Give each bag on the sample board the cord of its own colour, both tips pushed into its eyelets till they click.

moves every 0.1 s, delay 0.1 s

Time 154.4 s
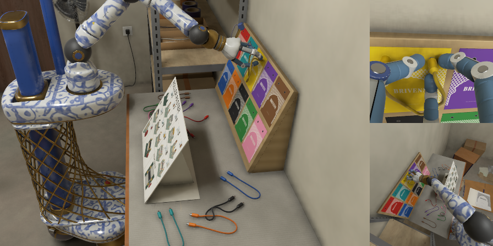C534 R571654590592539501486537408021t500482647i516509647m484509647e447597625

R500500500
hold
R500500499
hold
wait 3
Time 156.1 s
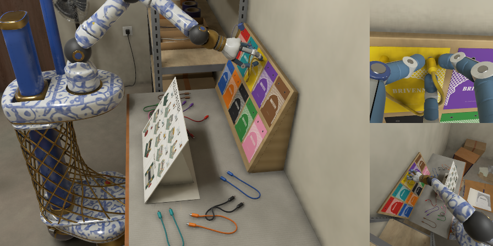C534 R571654590592539501486537408019t500483647i515509647m485509647e447598624

Rt500502499i498499499m503498499
Rt500506497i493496496m508495496
Rt500510495i487492492m514492492
Rt500513493i483490489m518490488
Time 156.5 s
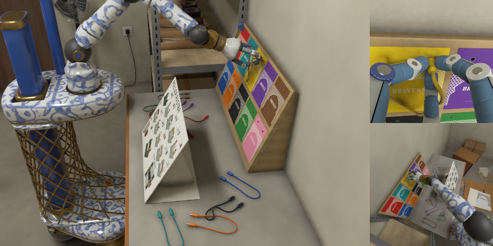C534 R571654590592539501486537408009t500488646i511506646m489506647e448598624

Rm517491489
hold
Rm516491490
R500500500
R501500500
R503501500
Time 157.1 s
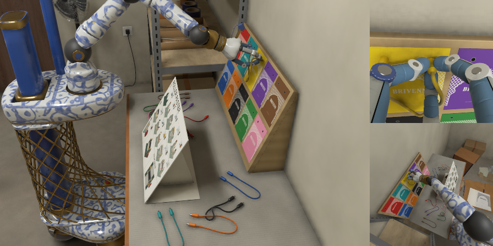C534 R571654590592539501486537408006t500489645i510505646m490505646e448598624

R504502501
R505502501
R506502501
R507502501
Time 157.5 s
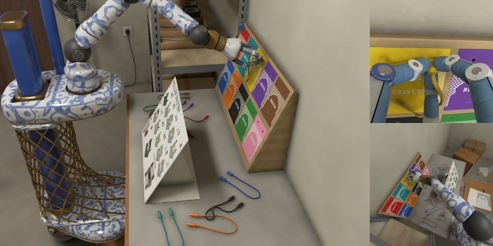C534 R572654590592539501486537408006t500490645i510505646m490506646e448598624

R507503501
R506503501
hold
hold
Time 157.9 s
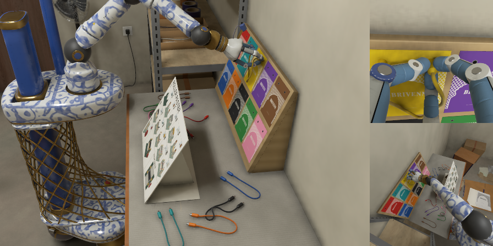C534 R573654590592539501486537408006t500490645i510505645m490506646e449599624

R500500500
R497499500
R497499500
hold
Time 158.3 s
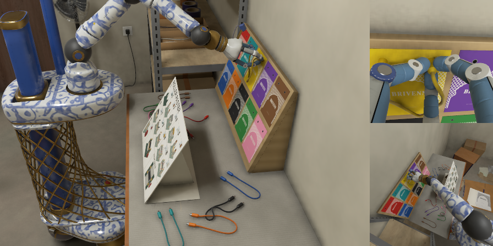C534 R573654590592539501486537408006t500489645i510505646m490505646e448598624

hold
hold
Ri484492490
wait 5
R499499499t500510495i485493492m515492491
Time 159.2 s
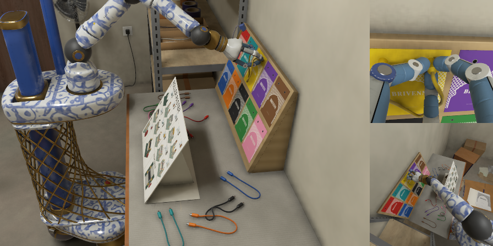C534 R573654590592539501486537408006t500489645i510505646m490505646e448598624

R500500500t500505498i493497497m507496497
Rt500499500i501500500m500501500
R499500500i501500500m499500500
R497499500t500498499i501501499m499501499
